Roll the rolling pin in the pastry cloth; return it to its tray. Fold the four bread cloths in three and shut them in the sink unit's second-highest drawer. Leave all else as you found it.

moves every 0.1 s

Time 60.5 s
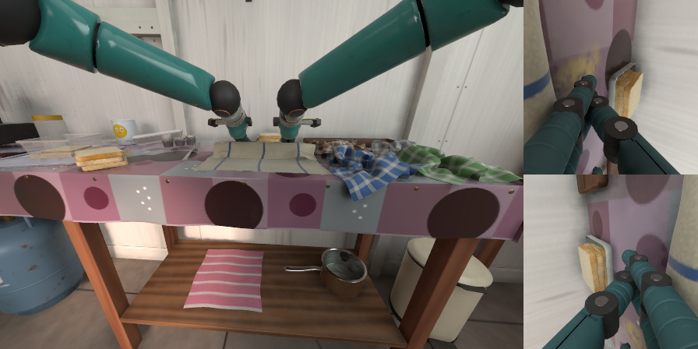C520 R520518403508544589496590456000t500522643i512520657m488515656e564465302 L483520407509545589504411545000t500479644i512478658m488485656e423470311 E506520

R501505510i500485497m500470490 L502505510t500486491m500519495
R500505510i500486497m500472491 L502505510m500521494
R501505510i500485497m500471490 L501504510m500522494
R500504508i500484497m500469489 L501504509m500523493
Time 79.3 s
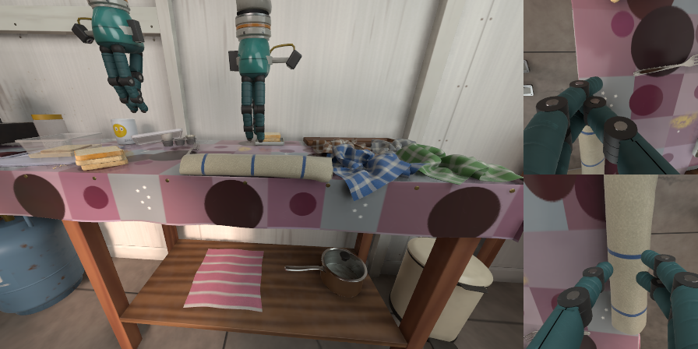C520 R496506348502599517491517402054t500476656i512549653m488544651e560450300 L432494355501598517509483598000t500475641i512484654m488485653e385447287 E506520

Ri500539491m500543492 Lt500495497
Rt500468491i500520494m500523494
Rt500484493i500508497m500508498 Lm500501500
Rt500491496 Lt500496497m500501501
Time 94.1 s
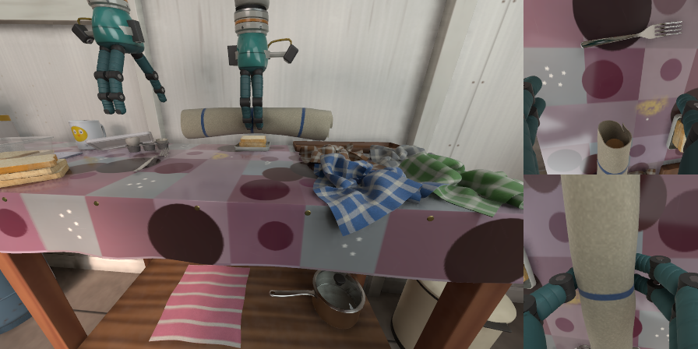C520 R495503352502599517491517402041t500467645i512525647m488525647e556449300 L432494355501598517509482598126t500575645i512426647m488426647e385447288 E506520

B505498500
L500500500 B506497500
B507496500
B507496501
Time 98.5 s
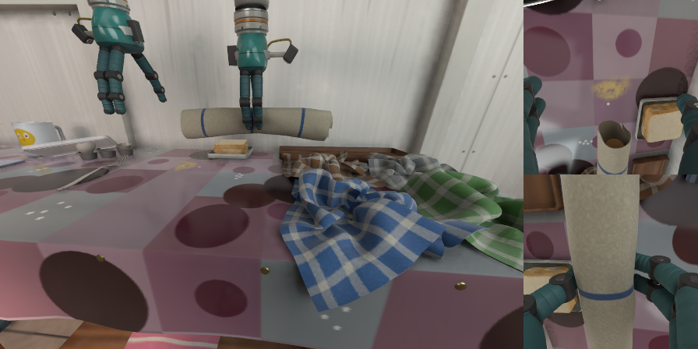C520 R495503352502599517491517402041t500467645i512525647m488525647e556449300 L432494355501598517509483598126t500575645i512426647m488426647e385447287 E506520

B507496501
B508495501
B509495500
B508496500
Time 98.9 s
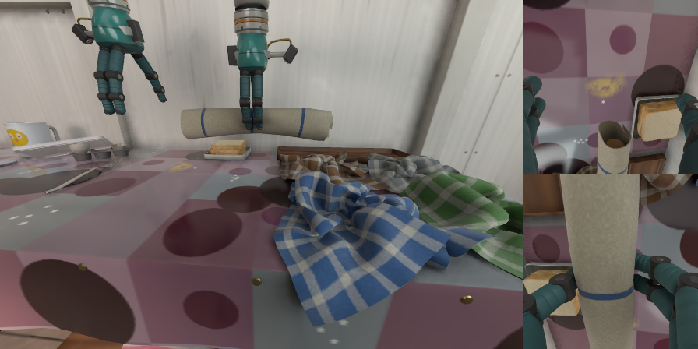C520 R495503352502599517491517402041t500467645i512525647m488525647e556449300 L432494355501598517509482598126t500575645i512426647m488426647e385447287 E506520

B507496500
B506497500
B504498500
B502499500
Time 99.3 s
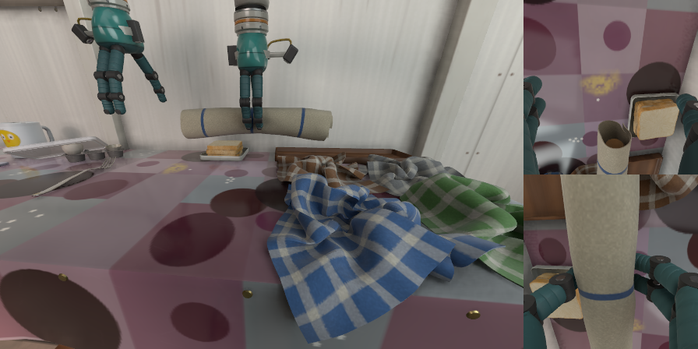C520 R495503352501599517491517402041t500467645i512525647m488525647e556449300 L432494355501598517509483598126t500575645i512426647m488426647e385447287 E506520

hold
hold
hold
hold
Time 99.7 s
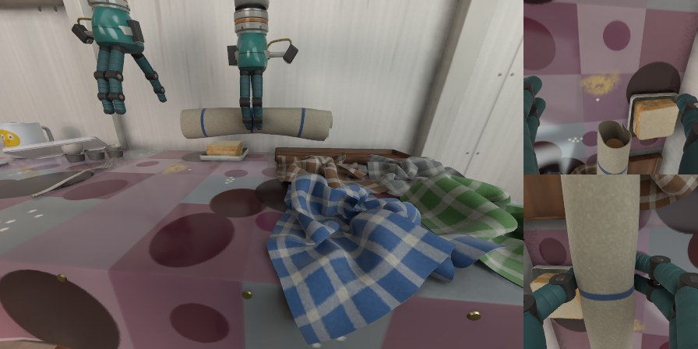C520 R495503352502599517491517402041t500467645i512525647m488525647e556449300 L432494355501598517509483598126t500575645i512426647m488426647e385447287 E506520

R506499502
R513500504
R522500508
R530500511499500500500
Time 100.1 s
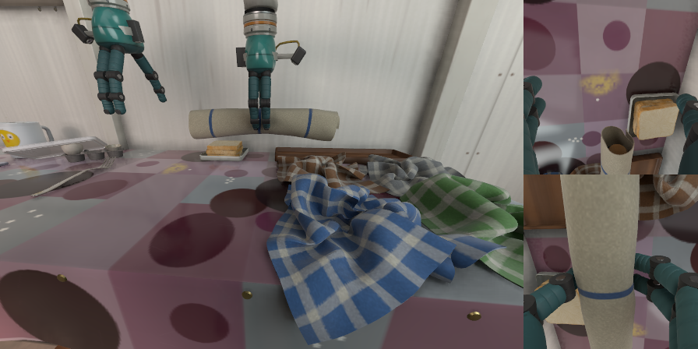C520 R500503354502599517491517402041t500467645i512525647m488525647e560449300 L432494355501598517509483598126t500575645i512426647m488426647e385447287 E506520

R536501513
R538501514
R539501514
R539500514499500500500e520501497
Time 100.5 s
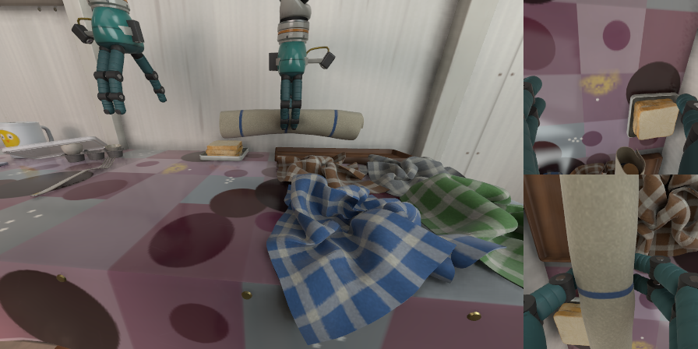C520 R516504360501599516491516402041t500467645i512525647m488525647e570451299 L432494355501598517509483598126t500575645i512426647m488426647e385447287 E506520

R539501514e519501496
R538500514e516499497
R538501514
R538501514499500500500
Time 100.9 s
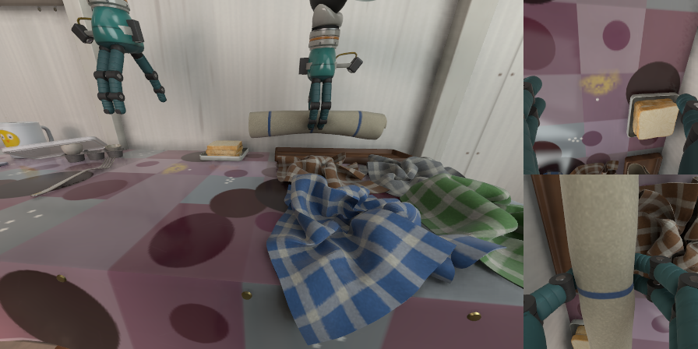C520 R533504366501599515491515402041t500467645i512525647m488525647e578451298 L432494355501598518509482598126t500575645i512426647m488426647e385447287 E506520

R536504513
R531504513
R524507512
R517510510
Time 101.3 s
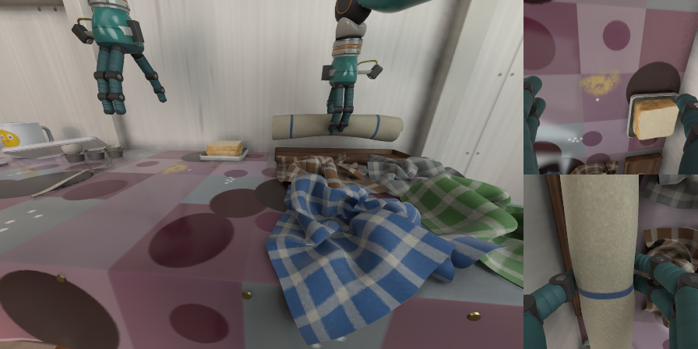C520 R547507372501599514491514401041t500467645i512525647m488525647e581454298 L432494355501598517509483598126t500575645i512426647m488426647e385447287 E506520

R513512509
R511513509
R510513509
R509511508
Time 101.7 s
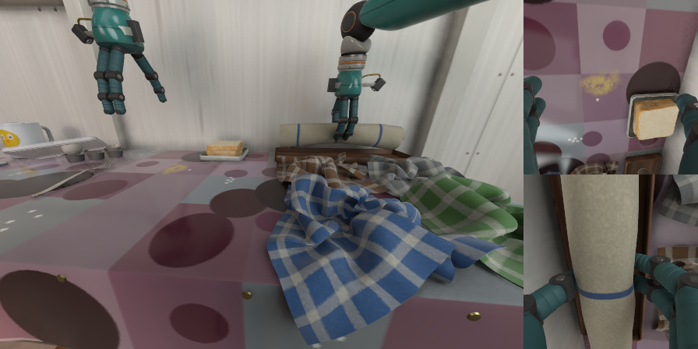C520 R552513376501599514491514401041t500467645i512525646m488525647e579458298 L432494355501598517509483598126t500575645i512426647m488426647e385447287 E506520

R507508506
R505505504
R502502502
R500500500
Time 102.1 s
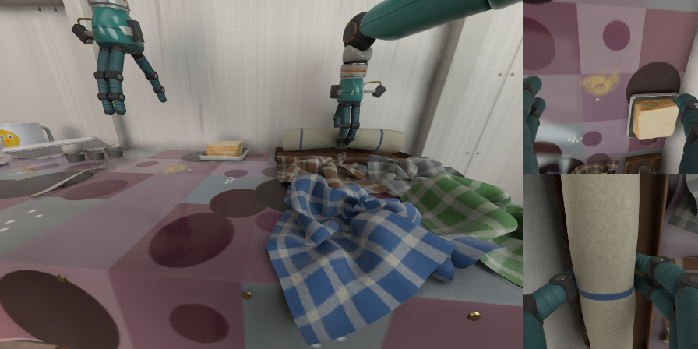C520 R555516378501599514491514401041t500467645i512525646m488525647e578460299 L432494355501598517509483598126t500575645i512426647m488426647e385447287 E506520

hold
hold
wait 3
R499498499
hold
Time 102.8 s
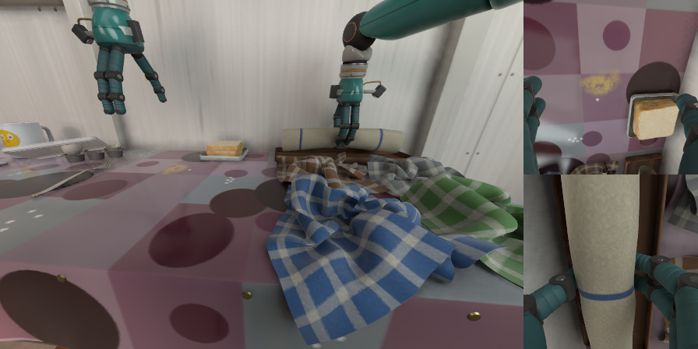C520 R554516378501599514491514401041t500467645i512525646m488525647e578460299 L432494355501598517509483598126t500575645i512426647m488426647e385447287 E506520

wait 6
R500500500
R500502500
R500504501
R500505501
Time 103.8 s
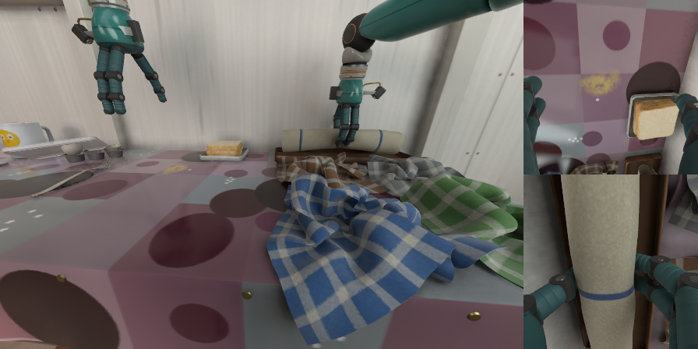C520 R554517378501599514491514401041t500467645i512525646m488525647e578461299 L432494355501598517509483598126t500575645i512426647m488426647e385447287 E506520

R500505500
R500505500
R500505500
R500505500
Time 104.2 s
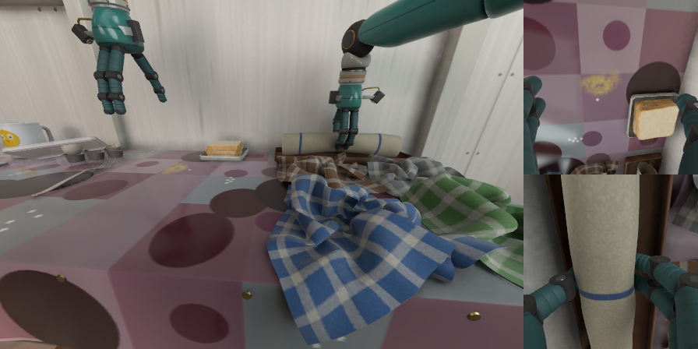C520 R554519378501599514491514401041t500467645i512525646m488525647e578462299 L432494355501598517509483598126t500575645i512426647m488426647e385447287 E506520

R500505501
R500504501
R500504501
R500504501
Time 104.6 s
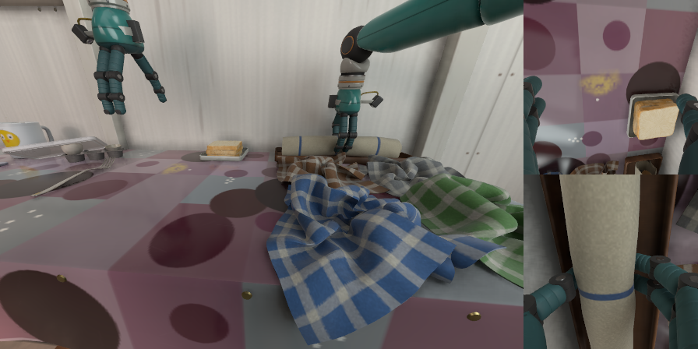C520 R554522379501599514491514401041t500467645i512525646m488525647e577463299 L432494355501598517509483598126t500575645i512426647m488426647e385447287 E506520

R500504501
R500504500
R500503500
R500503500
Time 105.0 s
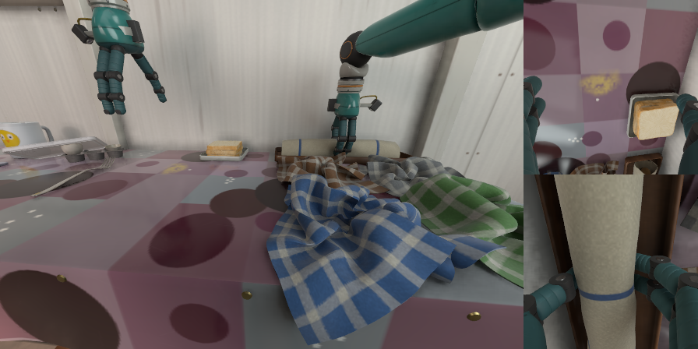C520 R554524379501599514491514401041t500467645i512525646m488525647e577465299 L432494355501598517509483598126t500575645i512426647m488426647e385447287 E506520

R500503499
R500503499
R500502500
R500502500
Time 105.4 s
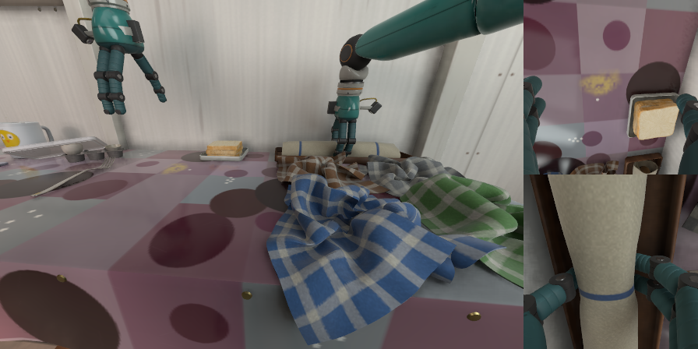C520 R555525379501599514491514401041t500467645i512525647m488525647e577465299 L432494355501598517509483598126t500575645i512426647m488426647e385447287 E506520

R500503500
R500499500
hold
hold
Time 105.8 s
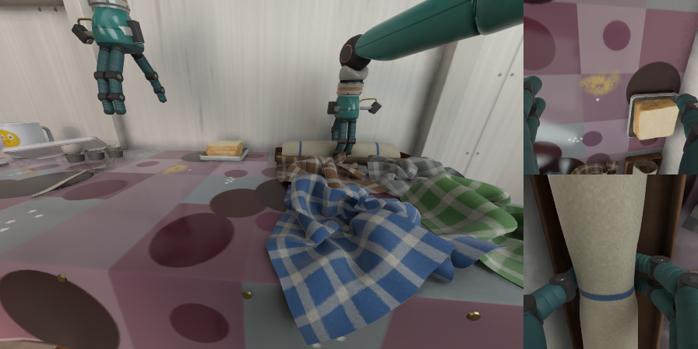C520 R555525379501599514491514401041t500467645i512525646m488525647e577465299 L432494355501598517509483598126t500575645i512426647m488426647e385447287 E506520

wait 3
R500500500
R500501500t500528491i500480493m500480493
Rt500509498i500498498m500498498
Rt500494500i500512500m500513500
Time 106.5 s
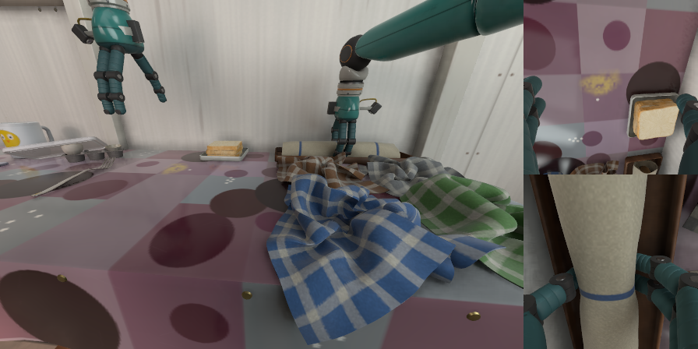C520 R555525379501599514491514401042t500467645i512526647m488526647e577466299 L432494355501598517509482598126t500575645i512426647m488426647e385447287 E506520

Rt500491501i500514500m500515500
Rt500489501i500514500m500515500
Rt500495501i500507500m500507500
Rt500499500
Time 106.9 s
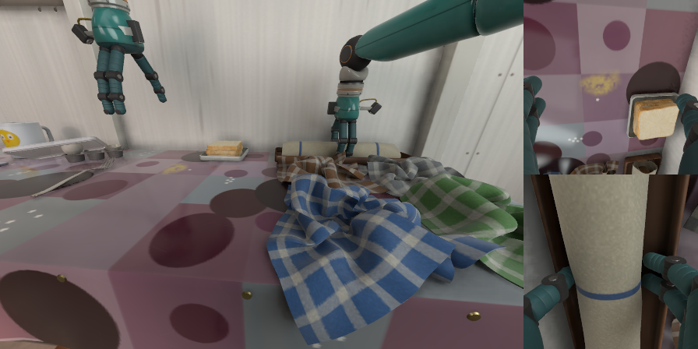C520 R555526379501599514491514401064t500458646i512540646m488539647e577466299 L432494355501598517509483598126t500575645i512426647m488426647e385447287 E506520

hold
hold
R500499500t500494500i500509500m500509500
R500497500t500493500i500510500m500511500
R500495500i500511500m500511499
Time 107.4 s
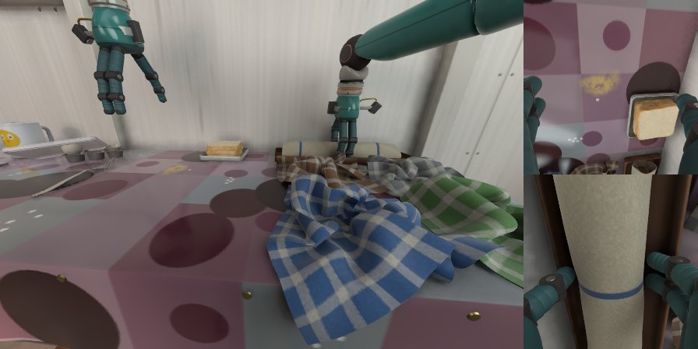C520 R555525379501599514491514401073t500454646i512545647m488545647e577465299 L432494355501598517509483598126t500575645i512426647m488426647e385447287 E506520

R500493499m500508499
R500492499i500505500
R500491499
R500488499i500499500m500499500
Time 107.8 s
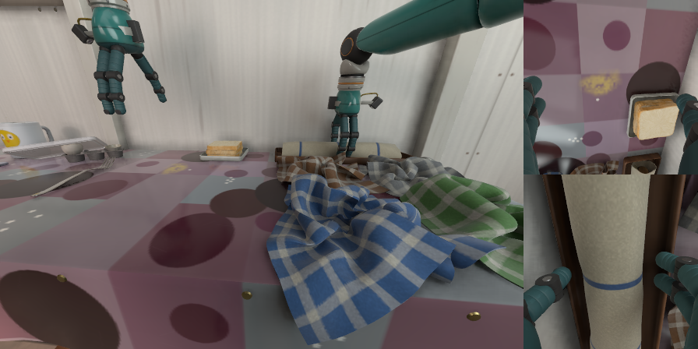C520 R554522379501599514491514401083t500452646i512552647m488552646e577464299 L432494355501598517509483598126t500575645i512426647m488426647e385447287 E506520

R500485499i500496500m500496501
R500483499
R500483498i500497500m500497500
R502483493499501500500m500498500
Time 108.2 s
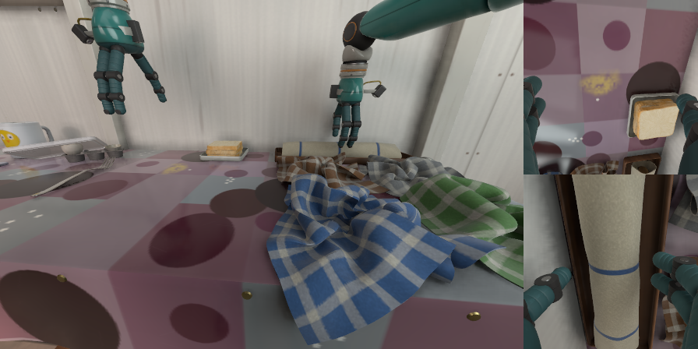C520 R554515378501599514491514401079t500452646i512548647m488548647e578460299 L432494355501598517509483598126t500575645i512426647m488426647e385447287 E506520

R506482488498503500500
R511480481498505500500
R514479474497507501500
R516478470497509501500e531484486
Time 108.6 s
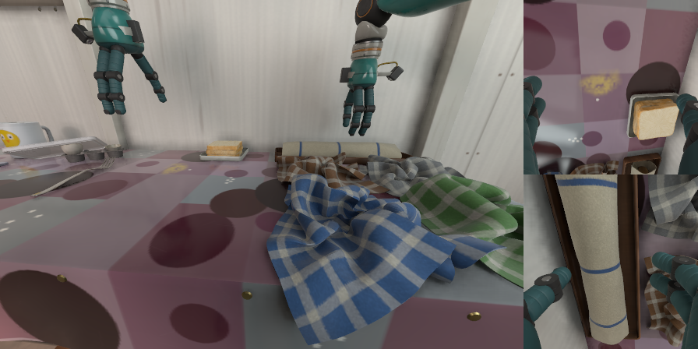C520 R558507372502599512485512402079t500452646i512548647m488547647e588455295 L432494355501598517509483598126t500575645i512426647m488426647e385447287 E506520

R517478470496509501500e529484483
R517478470496508501500
R517478470496508501500
R516477470496509501500
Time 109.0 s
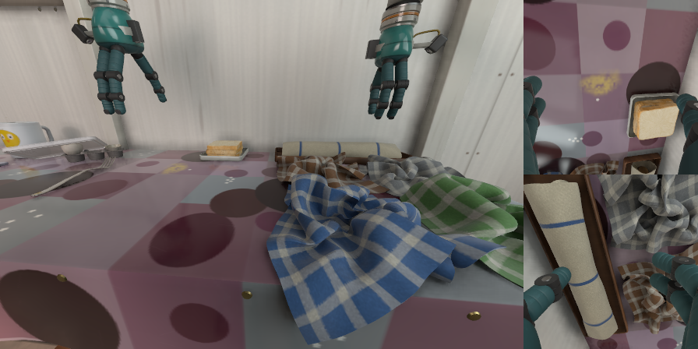C520 R565498358502600507473507404079t500452646i512548647m488547647e601449288 L432494355501598517509483598126t500575645i512426647m488426647e385447287 E506520

R516477470496509501500
R516478471496508501500
R516479473497508501500
R512484478497507501500
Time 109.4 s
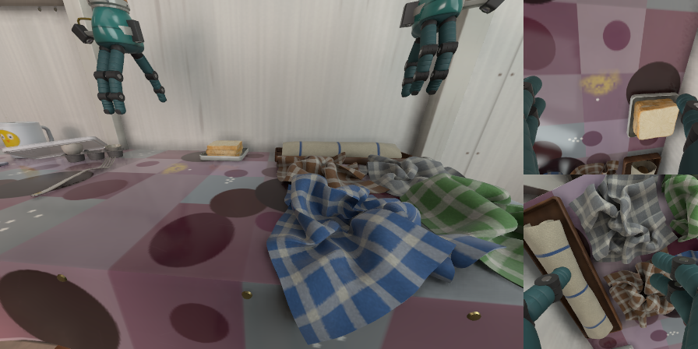C520 R573488345501600502460502408079t500452646i512548647m488547647e610445279 L432494355501598517509483598126t500575645i512426647m488426647e385447287 E506520

R508489485498504501500e509493489
R504495493499502500500e504494494
hold
hold
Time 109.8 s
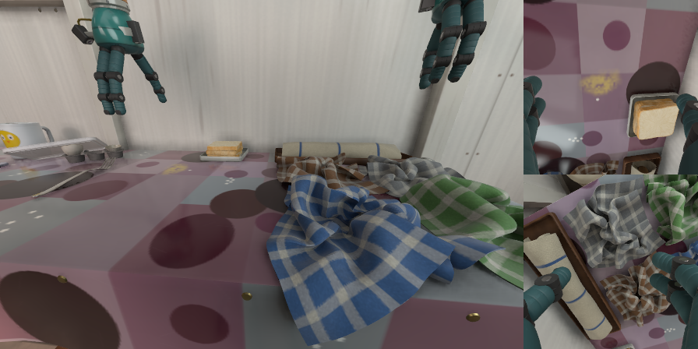C520 R576484339500600500455500411079t500452646i512548647m488547647e612443276 L432494355501598517509482598126t500575645i512426647m488426647e385447287 E506520

hold
hold
hold
B497500500
B487500500
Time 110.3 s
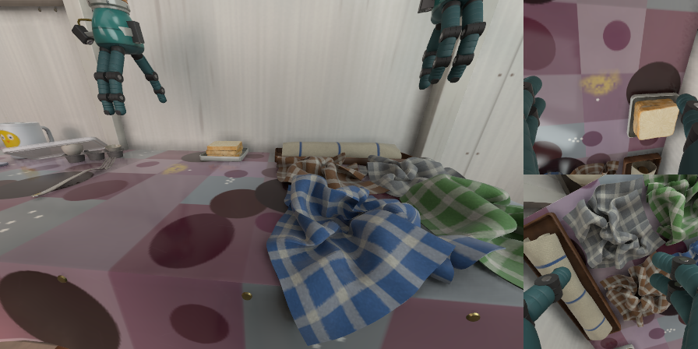C520 R576484339500600500455500411079t500452646i512548647m488547647e612443276 L432495355501598517509483598126t500575645i512426647m488426647e385447287 E506520

B472500500
R500497496 B459500499
B449500499
B442500500
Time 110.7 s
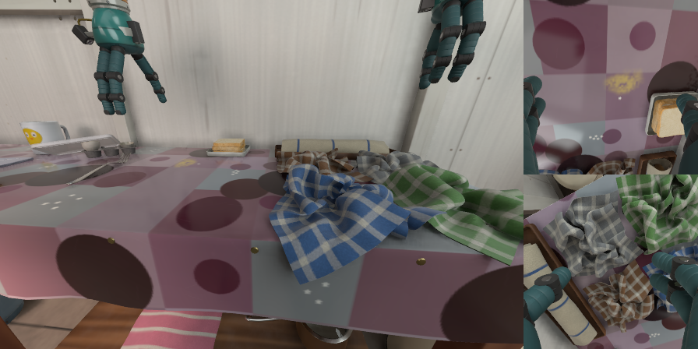C520 R576484339500600500455500411079t500452646i512548647m488547647e612443276 L432494355501598517509483598126t500575645i512426647m488426647e385447287 E506520

B440500500
B442500499
B447500499
B456500500
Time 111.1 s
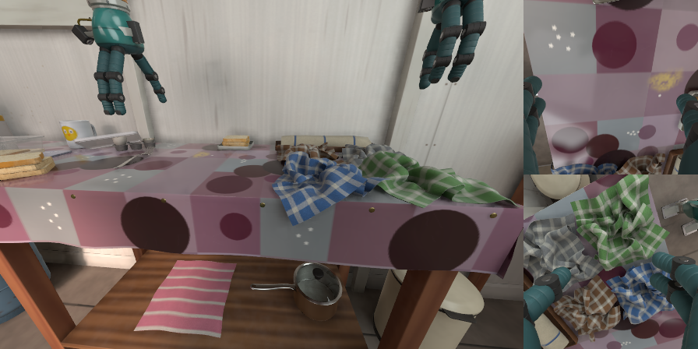C520 R576484339500600500455500411079t500452646i512548647m488547647e612443274 L432494355501598518509482598126t500575645i512426647m488426647e385447285 E506520

B468500500
B481500500
hold
B501501503
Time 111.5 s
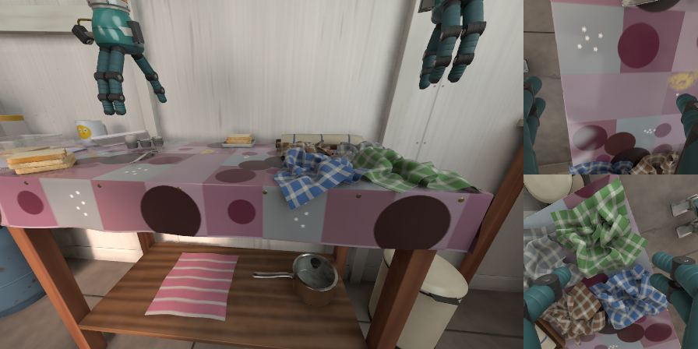C520 R576484339500600500455500411079t500452646i512548647m488547647e612443277 L432494355501598518509482598126t500575645i512426647m488426647e385447288 E506520

B503502508
B501502514
B500503518
B500504523
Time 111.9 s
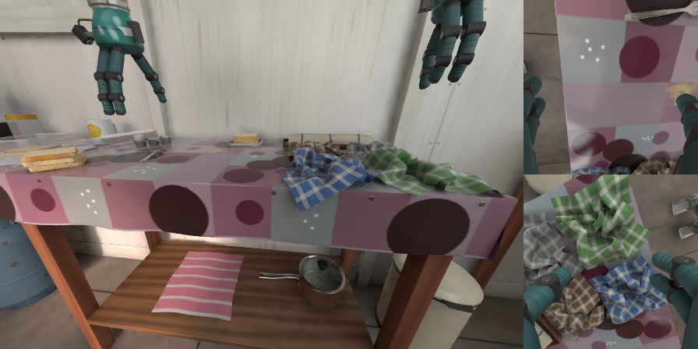C520 R576484339500600500455500411079t500452646i512548647m488547647e612443277 L432494355501598517509483598126t500575645i512426647m488426647e385447287 E506520

B501505527
B502506532
B502507537
B502508541
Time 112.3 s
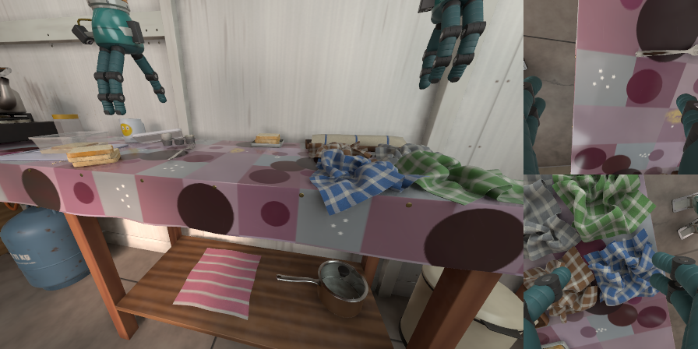C520 R576484339500600500455500411079t500452646i512548647m488547647e612443276 L432494355501598517509483598126t500575645i512426647m488426647e385447287 E506520

B502509545
B503509549
B503509553
B503510557
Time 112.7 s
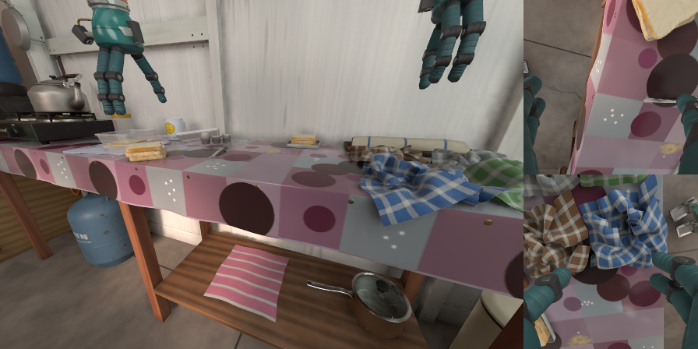C520 R576484339500600500455500411079t500452646i512548647m488547647e612443276 L432495355501598517509482598126t500575645i512426647m488426647e385447287 E506520

B503511561
B503512564
B503513567
B504513570
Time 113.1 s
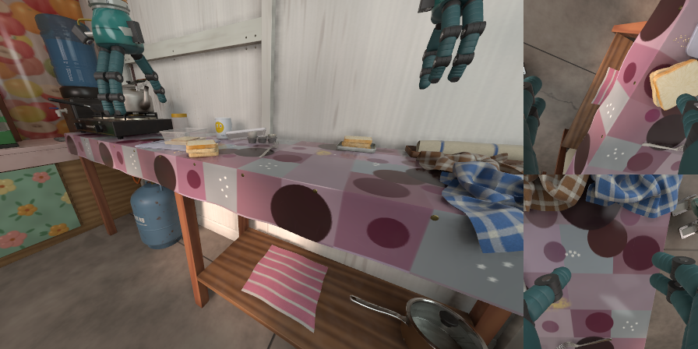C520 R576484339500600499455500411079t500452646i512548647m488547647e609443280 L432494355501598517509482598126t500575645i512426647m488426647e382447285 E506520

B504514572
B504514575
B504514578
B504515580
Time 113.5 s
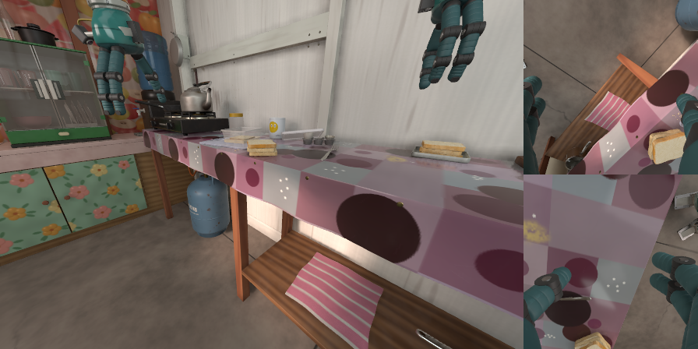C520 R576484339500600499455500411079t500452646i512548647m488547647e612443277 L432495355501598517509482598126t500575645i512426647m488426647e385447287 E506520

B504515581
B503516582
B503516584
B504516585
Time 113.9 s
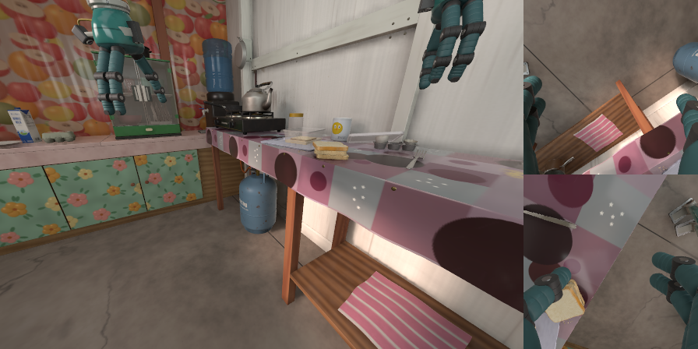C520 R576484339500600499455500411079t500452646i512548647m488547647e612443277 L432495355501598517509482598126t500575645i512426647m488426647e385447287 E506520

B504516585
B504516585
B504516586
B504516586
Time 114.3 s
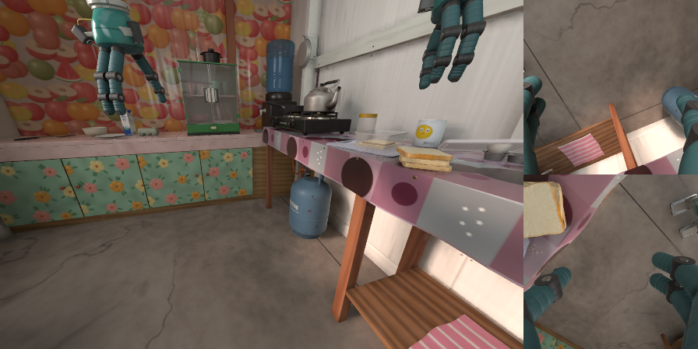C520 R576484339500600499455500411079t500452646i512548647m488547647e612443277 L432495355501598517509482598126t500575645i512426647m488426647e385447287 E506520

B504515585
B504515584
B504516583
B504516582
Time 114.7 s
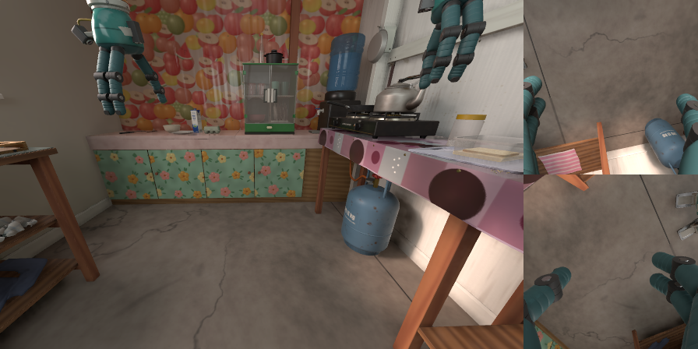C520 R576484339500600499455500411079t500452646i512548647m488547647e612443277 L432494355501598518509482598126t500575645i512426647m488426647e385447287 E506520

B504515581
B504514579
B504514577
B504514574
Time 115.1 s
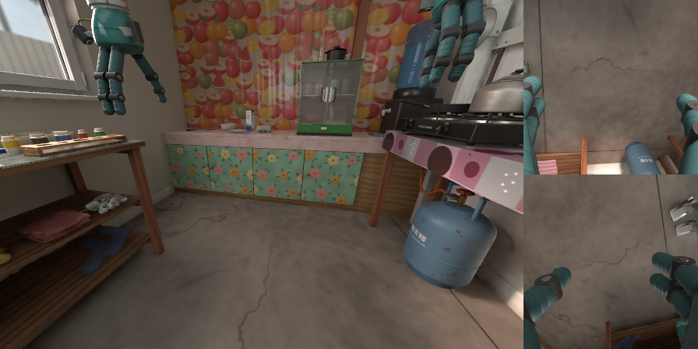C520 R576484339500600499455500411079t500452646i512548647m488547647e612443277 L432494355501598518509482598126t500575645i512426647m488426647e385447287 E506520

B503514571
B503513569
B503512566
B503511563
